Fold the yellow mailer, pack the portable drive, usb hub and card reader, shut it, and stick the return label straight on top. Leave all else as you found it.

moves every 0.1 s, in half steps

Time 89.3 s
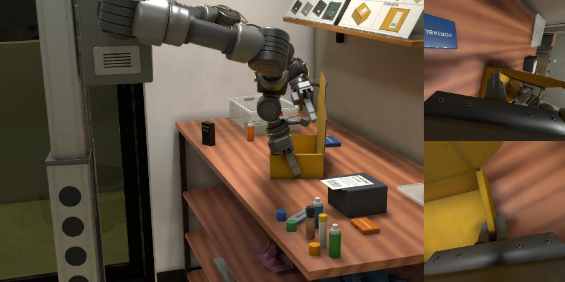C515 R560656708538593496492499400009e536558659 L584634779521565427494426433000e510554821

L537504456476502505500
L530504437487500502500
L506502457496500500500
R500510500 L479500497
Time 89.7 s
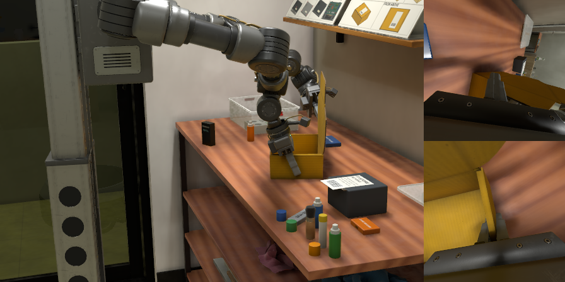C515 R560656708538593497491501400009e536558659 L589634770519556420495419442000e515562809

L460494510
L457488512
L453482500
L451478490
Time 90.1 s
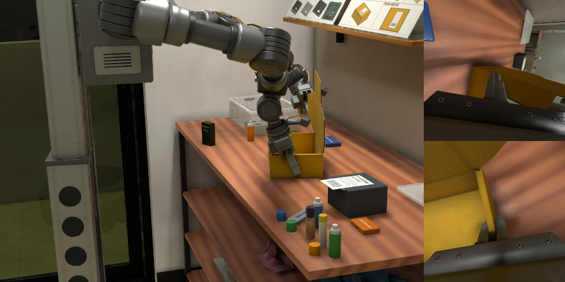C515 R560656709538593500494502400009e536557657 L581632771520556420495419442000e507558822

L449474477
L450474469
L458480458
L471488448e492494511
